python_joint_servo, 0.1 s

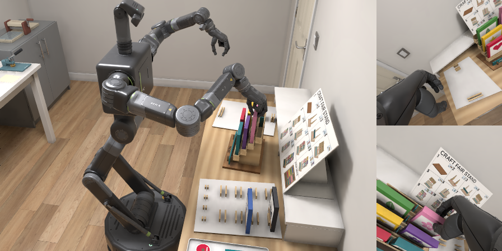R joints 79 17 -66 84 42 -92 60, 585 -47 291, 2 -1 -100, 100 -8 2, 11, tips 15 34 124, 24 59 125, 7 60 125, -10 43 56, -22 42 51. L joints 143 95 -117 119 84 -81 25, 371 431 359, 0 0 -100, -100 0 0, 28, tips 15 -25 124, 23 -68 125, 6 -68 125, -10 -40 66, -21 -39 59. Torso joints 377. Base. Camera 533 -1375 1128, -15 81 -57, 98 18 -1
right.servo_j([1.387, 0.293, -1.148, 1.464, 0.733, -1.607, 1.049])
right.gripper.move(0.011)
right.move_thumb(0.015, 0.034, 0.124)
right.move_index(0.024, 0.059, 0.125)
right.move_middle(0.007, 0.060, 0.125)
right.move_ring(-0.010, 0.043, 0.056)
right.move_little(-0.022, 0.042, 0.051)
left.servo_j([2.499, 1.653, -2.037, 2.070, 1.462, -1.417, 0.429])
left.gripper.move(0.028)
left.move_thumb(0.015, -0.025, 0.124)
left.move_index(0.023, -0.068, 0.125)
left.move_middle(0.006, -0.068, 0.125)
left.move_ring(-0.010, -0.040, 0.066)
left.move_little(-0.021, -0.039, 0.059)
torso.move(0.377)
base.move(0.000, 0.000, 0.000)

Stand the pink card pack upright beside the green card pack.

right.servo_j([1.374, 0.295, -1.152, 1.470, 0.723, -1.599, 1.055])
right.gripper.move(0.000)
right.move_thumb(0.017, 0.051, 0.118)
right.move_index(0.023, 0.051, 0.122)
right.move_middle(0.005, 0.051, 0.121)
right.move_ring(-0.010, 0.044, 0.056)
right.move_little(-0.021, 0.041, 0.051)
left.move_middle(0.006, -0.069, 0.125)
left.move_ring(-0.010, -0.041, 0.065)
left.move_little(-0.021, -0.039, 0.060)
